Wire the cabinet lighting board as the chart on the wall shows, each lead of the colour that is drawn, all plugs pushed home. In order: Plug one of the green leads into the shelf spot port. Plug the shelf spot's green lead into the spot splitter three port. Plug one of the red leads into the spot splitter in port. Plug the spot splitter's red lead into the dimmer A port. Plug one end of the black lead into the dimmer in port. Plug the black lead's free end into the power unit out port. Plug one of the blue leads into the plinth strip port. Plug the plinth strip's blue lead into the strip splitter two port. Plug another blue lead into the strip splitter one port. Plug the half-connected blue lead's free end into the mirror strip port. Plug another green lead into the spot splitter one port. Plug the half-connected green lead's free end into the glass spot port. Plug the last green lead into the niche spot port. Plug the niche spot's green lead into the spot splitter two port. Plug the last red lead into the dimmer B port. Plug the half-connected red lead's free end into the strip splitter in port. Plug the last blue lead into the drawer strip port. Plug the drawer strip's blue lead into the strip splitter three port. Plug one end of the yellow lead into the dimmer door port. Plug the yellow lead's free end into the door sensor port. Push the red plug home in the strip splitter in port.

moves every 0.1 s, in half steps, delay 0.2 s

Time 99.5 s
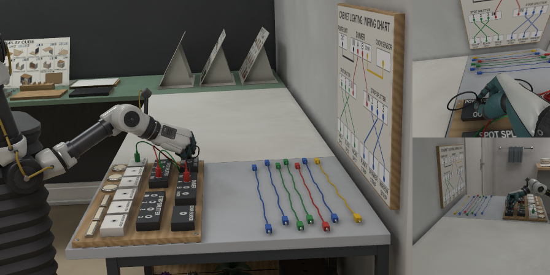C515 R480620666526574563594496466002t516535624i516558626m507545565r490542558l479541552e373615622

Rt500509497i502490496r500500499
Rt500510497i502489496m500500499r500501499l500501499
Rt500512496i502488496
Rt500513495i502486495m500500498r500501499
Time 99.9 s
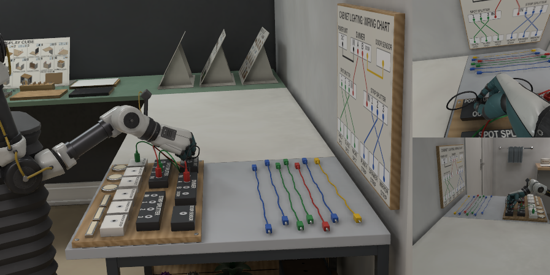C515 R480620666526573563594496466002t516535624i516558626m507545565r490542558l479541552e372615622

Rt500515495i502485495
Rr500500499
Rt500514496
hold
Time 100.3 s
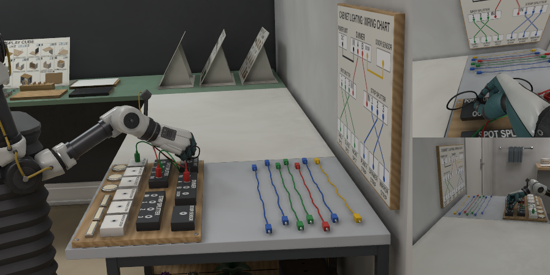C515 R480620666526573563594496466001t516535624i516558626m507545563r490543557l478542551e372615622

hold
R497506503t500521492i504478491
R497510503t501524490i505474488
R495512504t501525490i505473488
R496514501
